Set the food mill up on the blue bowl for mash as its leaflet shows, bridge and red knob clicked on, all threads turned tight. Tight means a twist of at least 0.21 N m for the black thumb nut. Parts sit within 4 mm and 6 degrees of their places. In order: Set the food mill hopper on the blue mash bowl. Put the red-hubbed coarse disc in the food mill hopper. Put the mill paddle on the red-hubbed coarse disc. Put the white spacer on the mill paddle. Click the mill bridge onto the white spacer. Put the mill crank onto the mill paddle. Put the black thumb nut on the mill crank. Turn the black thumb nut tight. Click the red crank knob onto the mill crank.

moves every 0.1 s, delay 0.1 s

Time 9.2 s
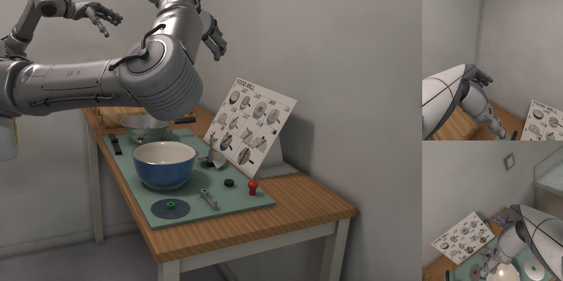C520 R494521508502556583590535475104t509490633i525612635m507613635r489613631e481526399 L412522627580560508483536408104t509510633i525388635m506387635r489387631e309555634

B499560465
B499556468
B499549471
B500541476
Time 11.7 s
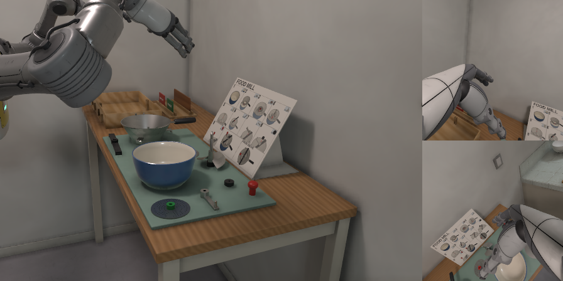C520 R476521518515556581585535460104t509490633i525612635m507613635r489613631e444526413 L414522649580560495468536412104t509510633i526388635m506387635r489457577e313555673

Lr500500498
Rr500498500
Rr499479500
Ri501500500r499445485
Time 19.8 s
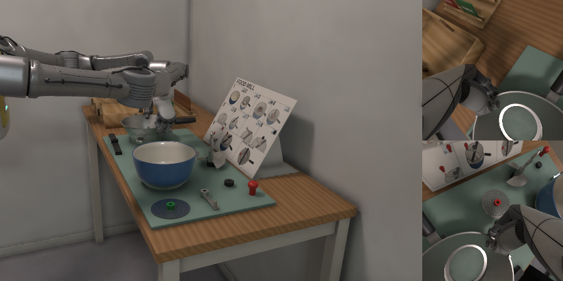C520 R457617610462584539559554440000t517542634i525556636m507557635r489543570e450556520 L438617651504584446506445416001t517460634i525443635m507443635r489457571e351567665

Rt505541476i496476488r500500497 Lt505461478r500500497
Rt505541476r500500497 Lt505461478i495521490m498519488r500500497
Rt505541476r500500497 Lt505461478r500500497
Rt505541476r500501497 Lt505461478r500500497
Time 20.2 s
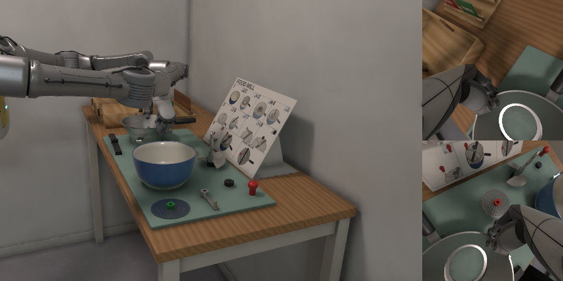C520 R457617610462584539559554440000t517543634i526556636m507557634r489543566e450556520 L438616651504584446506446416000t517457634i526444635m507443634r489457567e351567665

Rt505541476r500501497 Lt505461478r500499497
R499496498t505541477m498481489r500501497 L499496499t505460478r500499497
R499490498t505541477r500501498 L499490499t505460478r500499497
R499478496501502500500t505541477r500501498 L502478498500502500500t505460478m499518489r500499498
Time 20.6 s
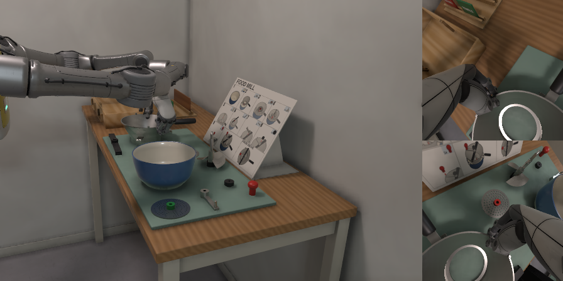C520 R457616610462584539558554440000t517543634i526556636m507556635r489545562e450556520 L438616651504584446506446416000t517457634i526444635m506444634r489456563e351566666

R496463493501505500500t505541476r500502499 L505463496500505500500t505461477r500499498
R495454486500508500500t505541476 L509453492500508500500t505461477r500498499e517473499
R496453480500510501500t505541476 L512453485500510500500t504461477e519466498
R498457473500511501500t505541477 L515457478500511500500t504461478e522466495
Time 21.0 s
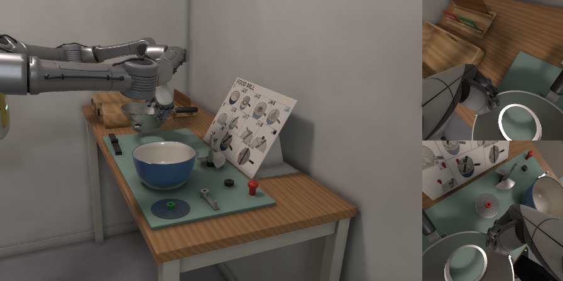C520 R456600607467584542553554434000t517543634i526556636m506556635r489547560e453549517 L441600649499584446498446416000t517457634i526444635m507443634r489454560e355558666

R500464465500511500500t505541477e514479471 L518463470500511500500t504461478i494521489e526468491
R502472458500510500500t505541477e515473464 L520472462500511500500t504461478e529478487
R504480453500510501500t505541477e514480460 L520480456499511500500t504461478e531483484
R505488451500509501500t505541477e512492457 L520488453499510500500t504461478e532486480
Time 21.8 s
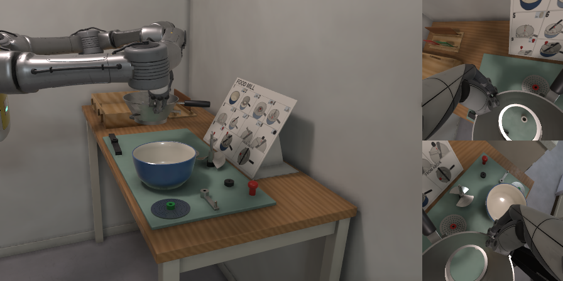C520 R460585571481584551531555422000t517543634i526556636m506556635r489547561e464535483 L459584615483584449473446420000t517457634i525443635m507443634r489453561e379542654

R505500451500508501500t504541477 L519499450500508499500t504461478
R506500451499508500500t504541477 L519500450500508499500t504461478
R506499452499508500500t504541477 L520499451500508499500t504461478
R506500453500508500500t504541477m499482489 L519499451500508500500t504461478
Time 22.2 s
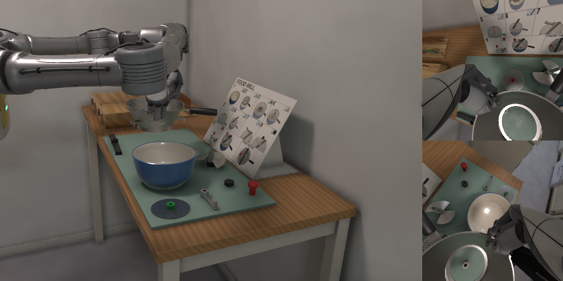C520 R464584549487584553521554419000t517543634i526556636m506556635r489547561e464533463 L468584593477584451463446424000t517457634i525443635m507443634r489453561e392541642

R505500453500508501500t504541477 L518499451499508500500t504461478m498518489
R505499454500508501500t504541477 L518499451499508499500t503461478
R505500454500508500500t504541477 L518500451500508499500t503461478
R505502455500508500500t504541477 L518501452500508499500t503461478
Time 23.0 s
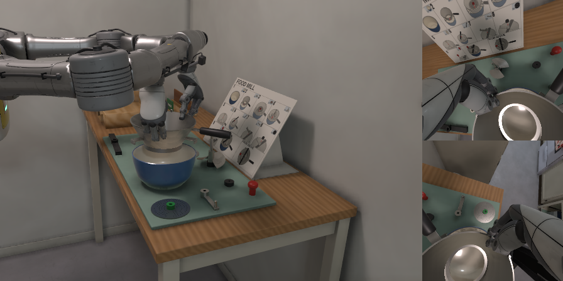C520 R469588511500584555501555416000t517543634i526556636m507556635r489547561e453532425 L484588553466584458447446435000t517457633i525443635m507443634r489453561e413539607

R500512500t504541477 L499513500t503461478
R499507501t504540477 L498507501t503461478
Rt504540477 Lt503461478
Rt503540477 Lt503461478
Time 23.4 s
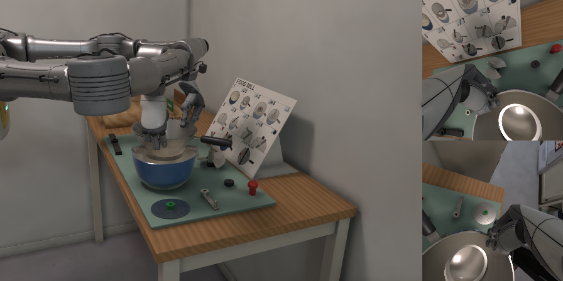C520 R470593511499584554501554416000t517543634i526556636m507556635r489547561e452534423 L484593553466584458447446435000t517457634i525443635m507443634r489453561e414542604

R498499500t503540477 Lt503461478m498517490
Rt503540477 L498499501t503461478
R499500502500500499500t503540477 L498501502t503461478
R498502503t503540477 L498503503499500499500t503462478
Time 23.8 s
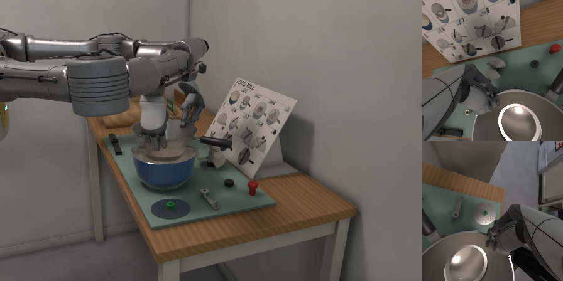C520 R470594510500584555501555416000t517543634i526556636m507556635r489547561e452534423 L484593552466584458446446435000t517457634i525443635m506443634r489453561e414542604

R498505503500500498500t503540477 L497505503499500498500t503462478
R498507502499499498500t503540477m498482490 L497507502499499498500t503462478
R498508502499499498500t503540477 L497508502t502462478
R498508501500500499500t503540477 L498508501t502462479
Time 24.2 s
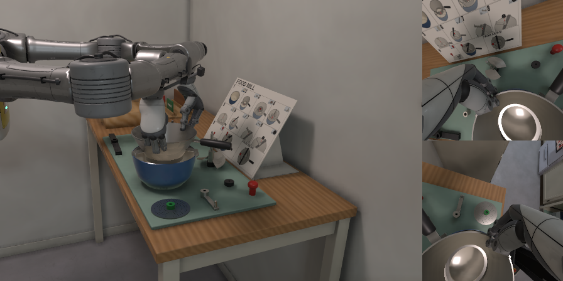C520 R470597511501584554503554416000t517543634i526556636m507556635r489547561e453535424 L484596553468584457446447435000t517457633i525443635m506443634r489453561e413544607

R498507500t503540477 L498507500t502462479
R499506500t503540477m497482489 L498506500t502462479
R499504501t503540477 L498504501t502462478
R498502501t503540477 L498502501t502462478
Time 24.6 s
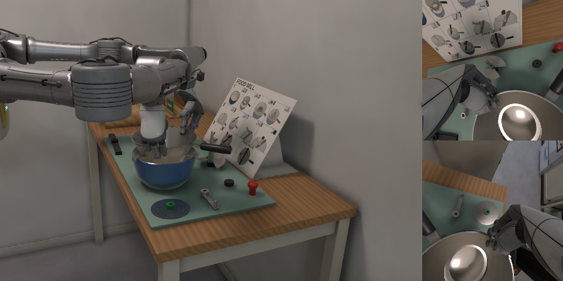C520 R470600511501584554503554416000t517543634i526556636m507557635r489547561e453537424 L484600553468585457446447435000t517457633i525443635m506443634r489453561e413546607

Rt503540477 L498501501t502462478
Rt503540477 Lt502462478
Rt503540477 Lt502462478
R499499500t503540477 Lt501462478
Rt503540477 Lt501461478
Rt501522491i497488495m499491495 Lt500479491i497511495m500509495
Rt500501500i500500501m500499500 L499498501t500499500i500501500m500501500
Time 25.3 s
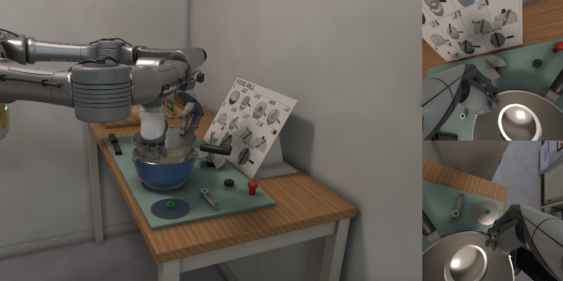C520 R470601511501584554503554416000t517543634i526556636m507556635r489547561e453538424 L484600553468584457446447435000t517457633i525444635m506444634r489453561e413546607

R499498500t500499500m500501500 Lt500501500i500499500m500499500
Ri499501500
Rt500500499m500501499 Lt500500499i500499499m500499499
Ri500501499 Li500499500
Rt499496500i500506500m500505500 Lt499503500i500495500m500495500
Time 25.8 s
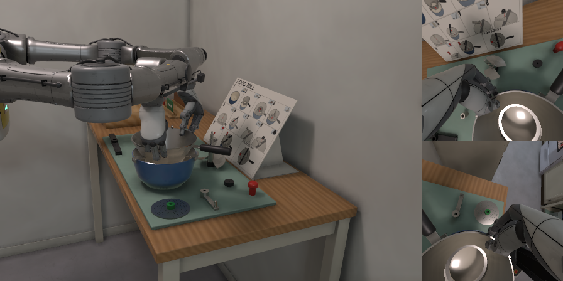C520 R470601511501584554503554416002t517540634i526558636m507558635r489547561e453538424 L484600553468584457446446435002t517460634i525442635m506442635r489453561e413546607

Rt499492500i500512499m500509500r500498505 Lt499508500i500491500m500491500r500502505
Rt498490500i499513499m500511500r500497507 L498499501t498510500i500489500m500489501r500503507
R498499502t499494500i500508499m500508500r500497507 L497499502t499507500r500503507
Ri500503500m500504501r500499506 L497499502r500501506
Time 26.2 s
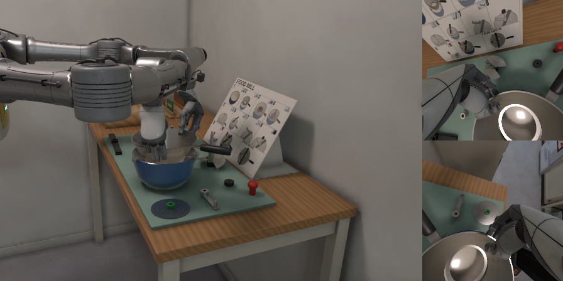C520 R470601511501584554503554416018t516533634i526568635m507567635r489545565e453538424 L484600553468584457446446435017t516466634i525433635m506433635r489455565e413546607

Lm501499500
R498499501
Ri500499500r500500501 Lr500500501
R498498500t500499500i500501500m500501500 L499498501t500502500i500498500m500498500
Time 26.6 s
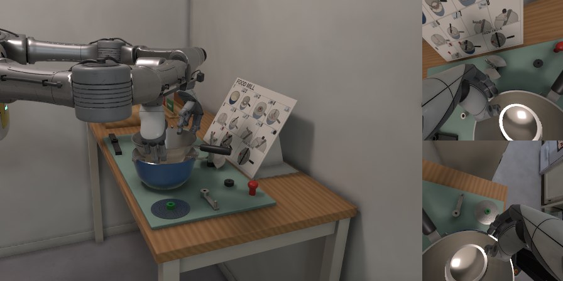C520 R470601512501584554503554416025t515530634i526571635m507571636r489544571e453538424 L484600554468584457446446435024t515470634i525429635m507430635r489457571e412546608

R498494497t499495500i500505500m500505500 L500493504t499505500i500495500m500494500
R498488493t499492500i500508500m500508500 L502487507t499508500i500492500m500491500
R498482490499499499500t499491500i500509500m500509500 L504478509502499498500t499507500i500492500m500492500
R498480490499496499500 L504472510504498497500t499505500e501486498
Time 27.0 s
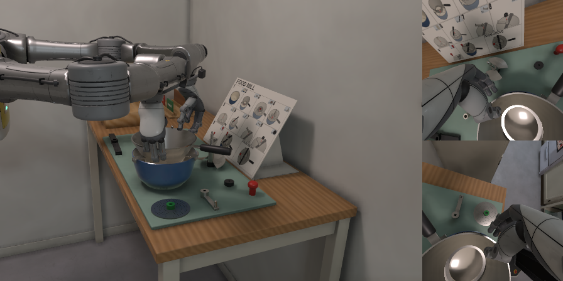C520 R470597509502584554503554416036t514524634i526577635m507577636r489543571e452536423 L485597556469585457446447435037t514476634i525423635m507422635r489457571e412545608

R499485493498491498500 L500475513507495495500
R500491498496486497500 L496484517511492492500
R501493500495484496500 L494501525513491492500
R501493500496484495500 L493519533514491493500
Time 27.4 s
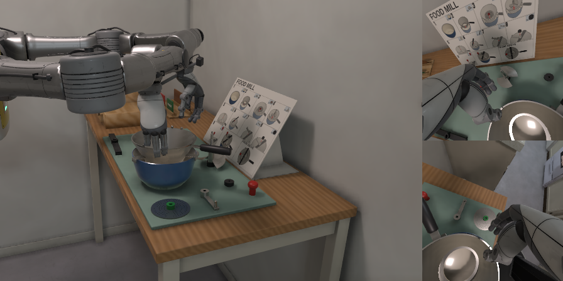C520 R470592506496587550519550415045t514520634i526581635m507581636r489543571e451532421 L486588562481592466448461424044t514479634i525419635m507419635r489457571e411538611

R502494499496483494500 L492531537513492494500
R502494498496483494500 L492536536511494495500
R502494497497484495500e497492497 L493538534511494495500
R502494496498484494500 L493538533511493495500
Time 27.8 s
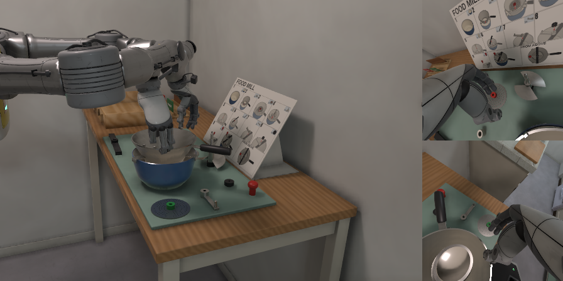C520 R471590505492590543544542421045t514520634i526581635m507581636r489543571e450530420 L484603579492598482455481413044t514479634i525419635m507419635r489457571e408540619

R503494495498483494500 L493534530510494496500
R504494494498483494500 L494529526509495497500
R504494494498484494500 L496522519507496497500
R504494493499484494500 L496515514505497498500
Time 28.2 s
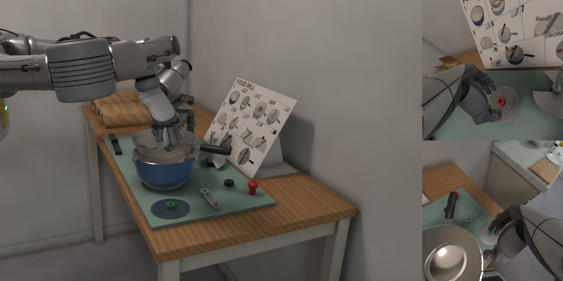C520 R473588503489592538566535434045t514520634i526581635m507581636r489543571e447527417 L482618592498600496462496408044t514479634i525419635m507419635r489457571e406546623

R505493493500484493500 L497507508503498499500
R505493491500484493500
R506494490500483494500
R507494490501483494500
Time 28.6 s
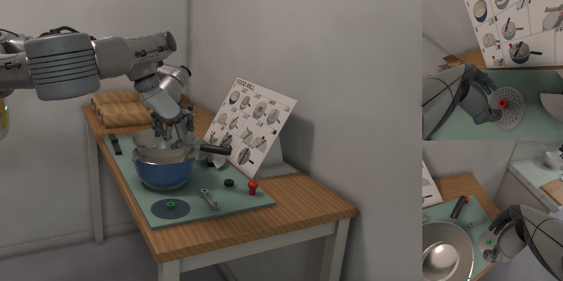C520 R476585499489593534584527453045t514520634i526581635m507581636r489543571e442525410 L481621595500600500464500407044t514479634i525419635m507419635r489457571e405548623

R507494490502484493500
R507494489502484494500
R508494488502484494500
R509494488503484494500
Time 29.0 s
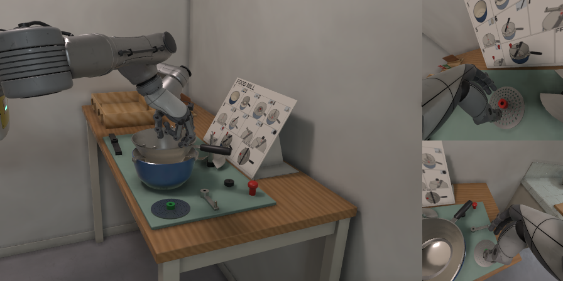C520 R480583494488594533595520477045t514520634i526581635m507581636r489543571e433522402 L481621595500600500464500407044t514479634i525419635m507419635r489457571e405548623

R509494487504483495500
R510494486504483495500
R510495486504484495500
R509495487505484495500
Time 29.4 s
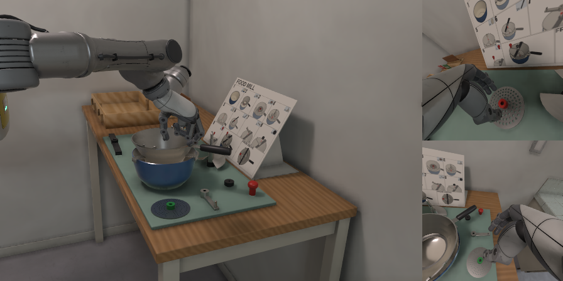C520 R485581488487593534599513503045t514520634i526581635m507581636r489543571e424520395 L481621594500600500464500407044t514479634i525419635m507419635r489457571e405548623

R508495488505484495500
R507496489505484495500
R506496491505485496500
R505497493505488497500
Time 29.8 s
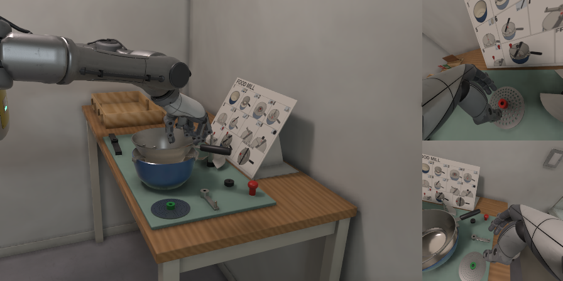C520 R488579483485592536596504528045t514520634i526581635m507581636r489543571e417518391 L481621595500600500464500407044t514479634i525419635m507419635r489457571e405548623

R504498495504491498500
R502498496503494499500
R500498498502497499500
R499499500
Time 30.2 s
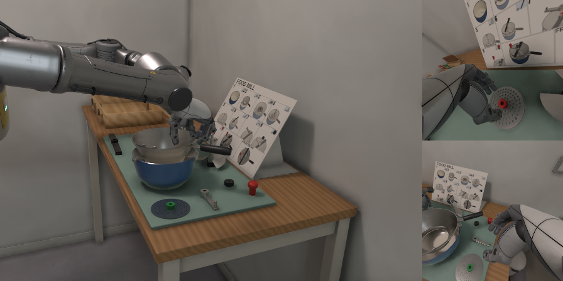C520 R491579481483591539592500540045t514520634i526581635m507581636r489543571e416519390 L482621594500600500464500407044t514479634i525419635m507419635r489457571e405548623

R498499501500500500500
hold
L499500500t500499500i500501500m500501500
L499506500t501495500i500505500m500505500
L499513501
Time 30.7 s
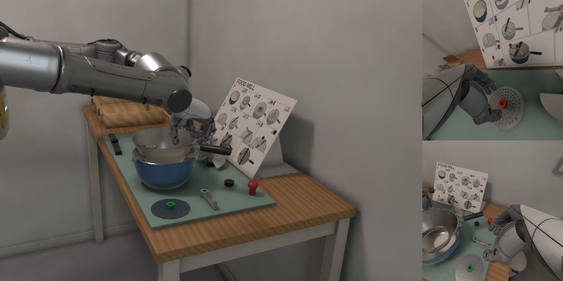C520 R490579481483590539592500540045t514520634i526581635m507581636r489543571e416519390 L482621594500600500464500407043t514479634i525420635m507420635r489457571e405548623

L499515501i500505500m500505500
L499513500t500498500i500501500m500501500
L499510500t501489498i500505499m500505498r500500498
L498508500t500499500i500501500m500501500r500500501e500510497
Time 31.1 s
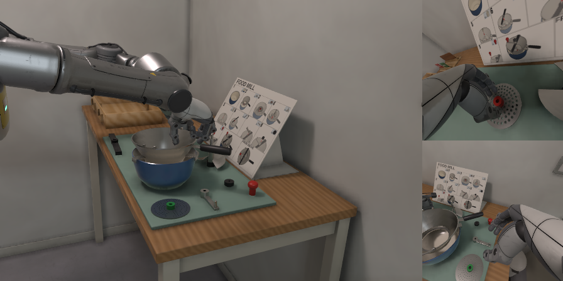C520 R491579481483590539592500540045t514520634i526581635m507581636r489543571e416519390 L482628595500600500464500407033t515474634i525425635m507425635r489457571e406552622

L498506500t500497500i500503500m500503500r500500501
L499504500t499505501i500498500m500498501
L499502501i500499500
R499499500
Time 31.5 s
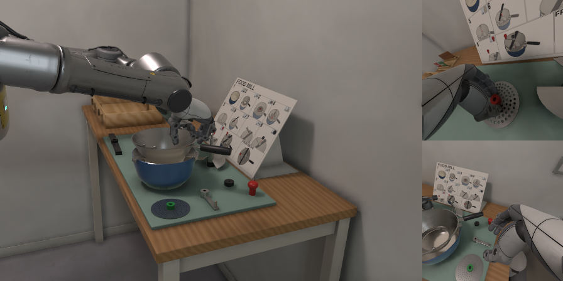C520 R490579481483590539592500540045t514520634i526581635m507581636r489543571e416519390 L482631594500600500464500407029t515472634i525427635m507427635r489457572e406554621

hold
L498499500
Lt500499500m500501500
Lt501496500i500504500m500505500
Lt501492500i500507500m500508500
Lt502490500i500510500m500510500
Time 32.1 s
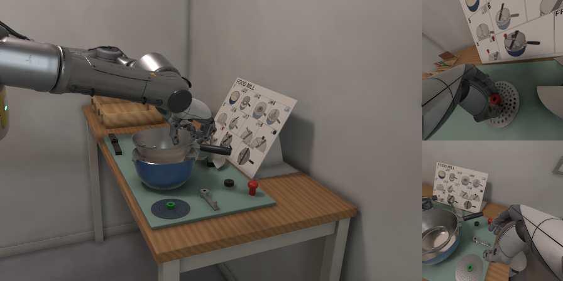C520 R491579481483590539592500540045t514520634i526581635m507581636r489543571e416519390 L482631594500600500464500407029t515472634i525426635m507427635r489457572e406554621

Lt501492500i500504500m500505500
Lt500501500i500501500m500501500
Lt500495498i499503499m500502498r500500499
Lt501488496i499506498m499506497r500500497
L499499500t502483494i499508497m499507496
L499493501t501484495r500500497
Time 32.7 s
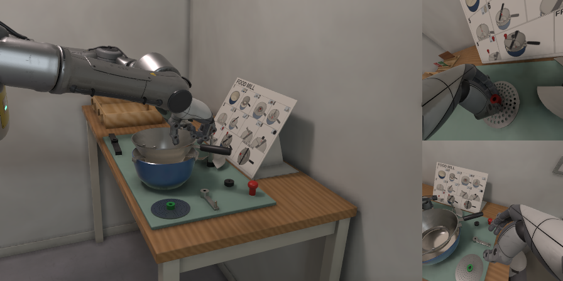C520 R491579481483590539592500540045t514520634i526581635m507581636r489543571e416519390 L482631594500600500464500407017t516467634i526433635m507434635r489457570e406554621

L499484501t501484495i499509497m500507497r500500497
L498467499501502500500t501485495m500507498r500500497
L497452497501504500500t501485495r500500497
L497446492500505500500t501485496r500499497
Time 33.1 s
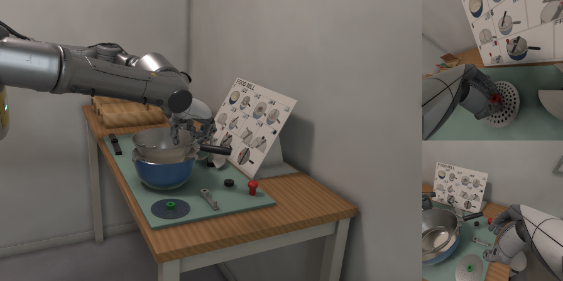C520 R491579481483590539592500540045t514520634i526581635m507581636r489543571e416519390 L482624594500600500463500407015t516465634i526433635m506435634r489457566e406550623

L496447487500505500500t501485496r500499497
L494450479500504500500t501485495r500499497e503475494
L492454472500504501500t501484495r500499497e505480489
L491460465500505501500t501485495e507482484
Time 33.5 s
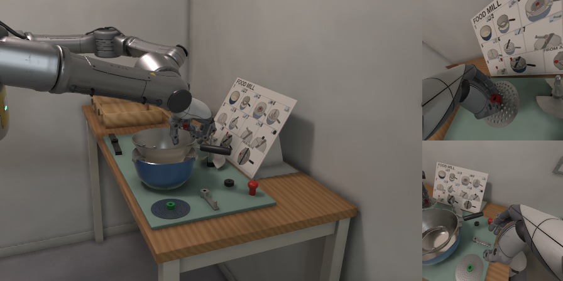C520 R491579481483590539592500540045t514520634i526581635m507581636r489543571e416518390 L481603590501600501457501410015t516465634i526433635m506435635r489456563e405537624

L490465459500505500500t501485495r500499499e509480478
L489471456500504500500t501485495r500498499e509474473
L488475453499504500500t501485495e509470468
L488478452499504501500t501485495i498509497e508472465
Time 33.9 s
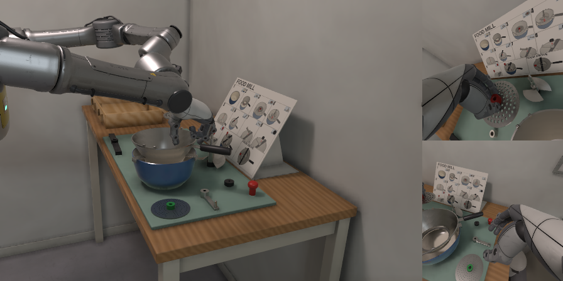C520 R491579481483590539592500540045t514520634i526581635m507581636r489543571e416519390 L477586571501600501450501413015t516465634i526433635m506435635r489454560e409527615

L488481451500505501500t501485495e507475463
L488489450500506500500t501485495e507481461
L488501451500506500500t501485495e507493463
L489519461500506500500t501485495
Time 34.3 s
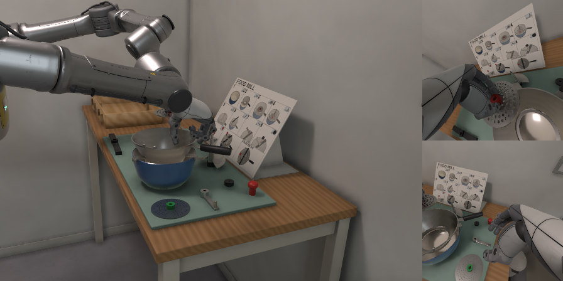C520 R491579480483590539592500540045t514520634i526581635m507581636r489543571e416518390 L472578549500600501444501417015t516465634i526433635m506435635r489453560e412515600

L492536472499506500500t501485495
L495547484499506500500t501485495
L497550494499505500500t501485495
L498540499499503500500t500485495
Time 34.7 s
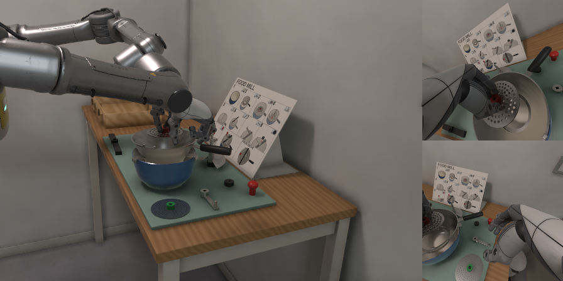C520 R491579480483590539592500540045t514520634i526581635m507581636r489543571e416519390 L469593535500600501436501423015t516465634i526433635m506435635r489453560e415522590

L498527500t500485495
L498517501t500485495
L498511501500500499500t500485495
L499505501t500485495
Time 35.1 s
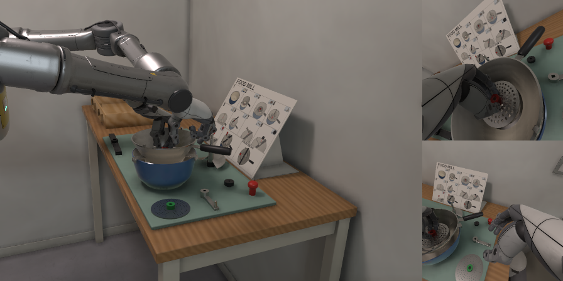C520 R491579481483590539592500540045t514520634i526581635m507581636r489543571e416519390 L469607534499600500434500424015t516466634i526433635m506435635r489453560e416530590

Lt500485495
Lt500485495
Lt500485495
Lt500485495
L497499500t500485495
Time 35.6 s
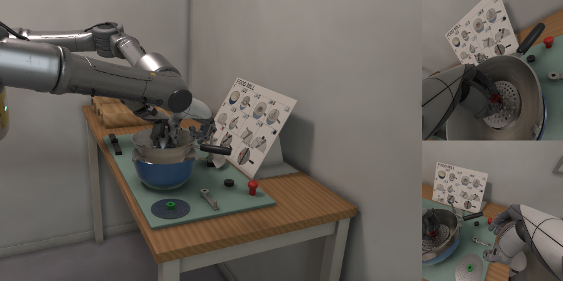C520 R491579481483590539592500540045t514520634i526581635m507581636r489543571e416519390 L469609535500600500434500425015t516466634i526433635m506435635r489453560e416531590

L497500500501500501500t500485495
L498504500t500485495
L498508501t500485495
L498510501t500485495m500506498
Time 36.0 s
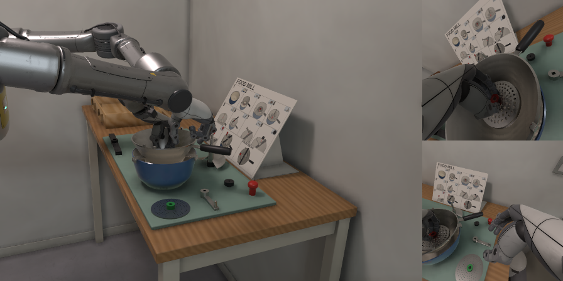C520 R491579480483590539592500540045t514520634i526581635m507581636r489543571e416519390 L469610534499600501434500425015t516466634i526433635m506435635r489453560e416531589

L498510500t500485495
L499506500t500485495
Lt500485495i498510497
Lt500484495
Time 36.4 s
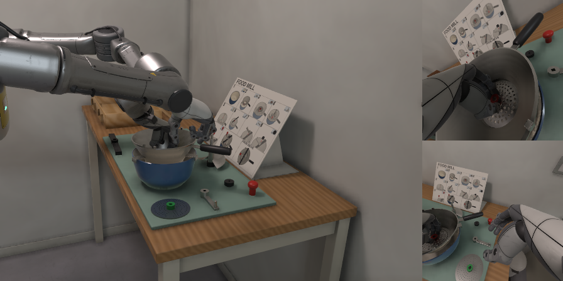C520 R491579481483590539592500540045t514520634i526581635m507581636r489543571e416519390 L469614534499600501434500424015t516466634i526433635m507435635r489453560e417534588

Lt500485495
Lt500488497i498508498m500505498
L498499501t500495499i499503499m500502499
L498498501t500501500i500499500m500499500
hold
Li500499500m500499500
Lt500500499i500499500m500499500
Lt500502500i500497500m500497500
Lt499506500i500495500m500492500r500501503
Lr500503506
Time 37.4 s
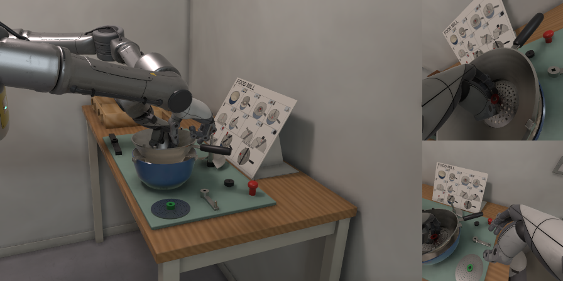C520 R491579481483590539592500540045t514520634i526581635m507581636r489543571e416519390 L469614534499600501434500425022t515469634i526430635m507432635r489453560e417534588

Lt499503500r500503507
L499498501r500502507
L499493501t500502500i500497500m500498500r500501505
L499486500
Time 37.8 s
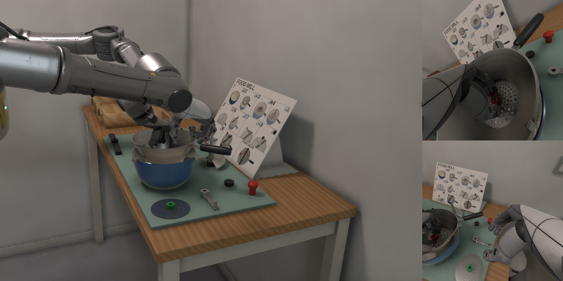C520 R491579481483590539592500540045t514520634i526581635m507581636r489543571e416519390 L469613535499600501434500425031t515473634i526426635m507425635r489456569e417534588

L499473501500504500500r500500502
L501462503500508500500
L507458509500511500500
L513459514500514500500e493481522
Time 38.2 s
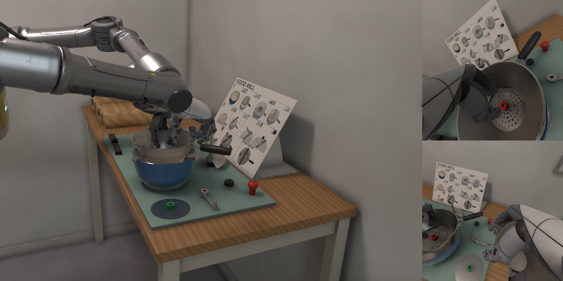C520 R491579480483590539592500540045t514520634i526581635m507581636r489543571e416519390 L470600535500600501428501430035t514475634i526423635m507424635r489457571e416526591

L520465521499515500500
L526474527499514500500
L531483531499513500500
L533490532499512500500
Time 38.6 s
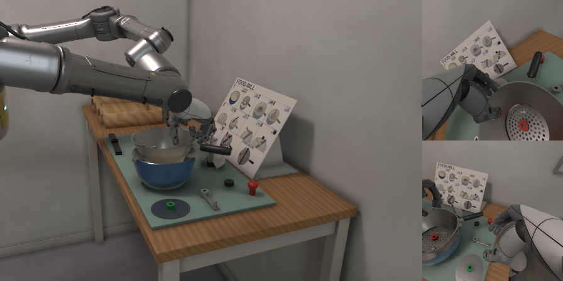C520 R491579481483590539592500540045t514520634i526581635m507581636r489543571e416519390 L480587545499600501415500448035t514475634i526423635m507424635r489456571e412519602

L533496532500511499500
L534500533500510499500
L533507533499511499500
L531513531499513499500
